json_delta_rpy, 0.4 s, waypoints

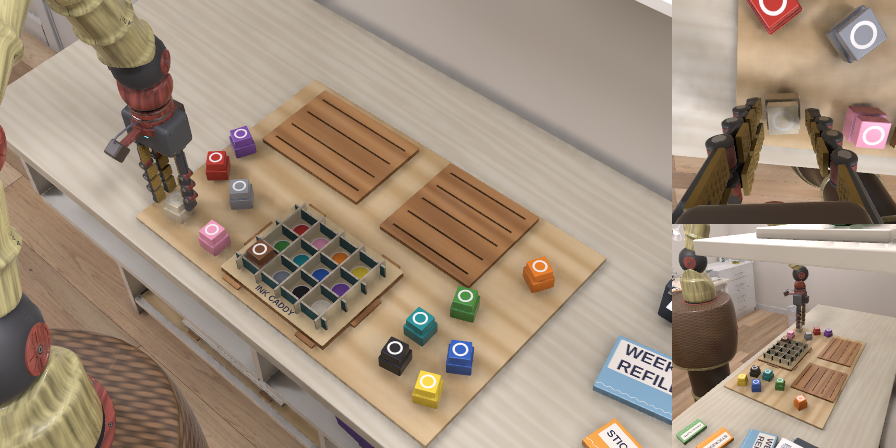R 552 24 882, 0 0 -100, -40 -92 0, 42. Base. Camera -449 -526 2109, 61 18 -77, 20 -98 -7

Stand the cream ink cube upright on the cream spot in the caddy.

{"arm": {"position": {"x": -0.7, "y": 0.5, "z": -2.2}, "rotation": {"roll": 0.0, "pitch": 0.0, "yaw": 0.2}, "grip": 0.18}}
